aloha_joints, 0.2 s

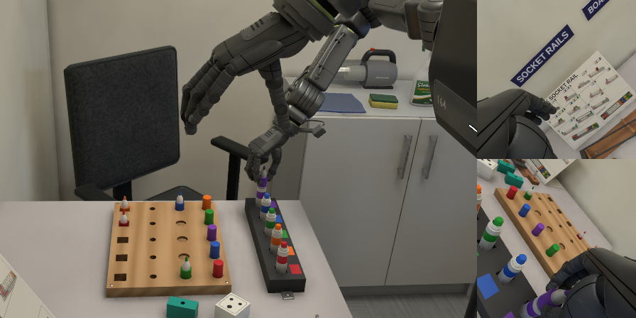R joints 69 87 -116 122 18 -24 60, 363 -330 101, -1 0 -100, 94 33 -1, 14, tips 12 27 104, 19 53 105, 5 54 105, -8 35 47, -19 35 43. L joints -24 132 34 107 101 -54 46, 528 265 486, 0 0 -100, -100 0 0, 81, tips 13 10 103, 18 -89 104, 3 -90 105, -11 -90 102, -24 -88 86. Torso joints 838. Base. Camera 621 836 720, -15 -89 -43, -99 13 7
[-0.416, 2.299, 0.592, 1.872, 1.766, -0.935, 0.798, 1.00, 0.013, 0.010, 0.103, 0.018, -0.089, 0.104, 0.003, -0.090, 0.105, -0.011, -0.090, 0.102, -0.024, -0.088, 0.086, 1.200, 1.515, -2.029, 2.124, 0.320, -0.416, 1.053, 0.17, 0.012, 0.027, 0.104, 0.019, 0.053, 0.105, 0.005, 0.054, 0.105, -0.008, 0.035, 0.047, -0.019, 0.035, 0.043, 0.838, 0.000, 0.000, 0.000]

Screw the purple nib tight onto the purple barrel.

[-0.417, 2.300, 0.592, 1.871, 1.766, -0.934, 0.797, 1.00, 0.013, 0.010, 0.103, 0.018, -0.089, 0.104, 0.003, -0.090, 0.105, -0.011, -0.090, 0.102, -0.024, -0.088, 0.086, 1.106, 1.445, -1.966, 2.220, 0.105, -0.834, 1.636, 0.01, 0.014, 0.036, 0.101, 0.019, 0.049, 0.104, 0.005, 0.049, 0.103, -0.008, 0.035, 0.047, -0.018, 0.035, 0.043, 0.838, 0.000, 0.000, 0.000]
